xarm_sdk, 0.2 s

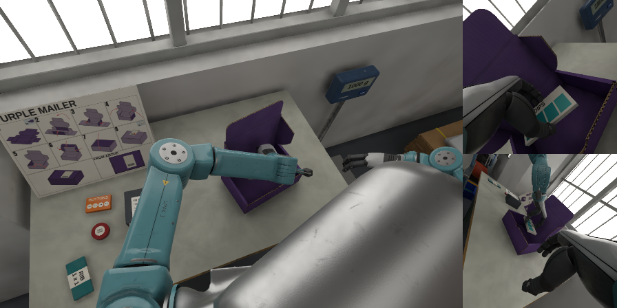R 412 -331 159, 13 23 -97, 46 85 26, 66, tips 15 6 125, 21 87 126, 4 87 125. L 484 -56 108, 3 0 -100, -99 -12 -3, 49, tips 16 -11 124, 22 -75 125, 5 -75 125. Base. Camera 71 128 881, 52 -8 -85, -9 -100 5
right.set_servo_cartesian([412.1, -331.0, 159.4, 165.1, 0.1, 151.3])
right.set_gripper_position(586)
right.move_thumb(15.1, 5.8, 124.7)
right.move_index(20.9, 86.7, 125.6)
right.move_middle(4.2, 87.2, 125.3)
left.set_servo_cartesian([483.7, -55.5, 107.6, -178.2, 0.0, -82.8])
left.set_gripper_position(437)
left.move_thumb(15.6, -10.8, 124.2)
left.move_index(21.5, -75.0, 125.3)
left.move_middle(4.5, -75.5, 125.3)
base.move(0.0, 0.0, 0.0)

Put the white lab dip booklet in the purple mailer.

right.set_servo_cartesian([412.1, -330.8, 159.0, 165.1, 0.1, 151.3])
right.move_thumb(15.1, 5.9, 124.7)
right.move_index(20.9, 86.9, 125.6)
right.move_middle(4.3, 87.9, 125.5)
left.set_servo_cartesian([483.7, -55.5, 59.6, -178.1, 0.0, -82.8])
left.set_gripper_position(308)
left.move_thumb(16.6, -33.8, 120.5)
left.move_index(20.5, -60.6, 122.6)
left.move_middle(3.8, -68.2, 124.0)
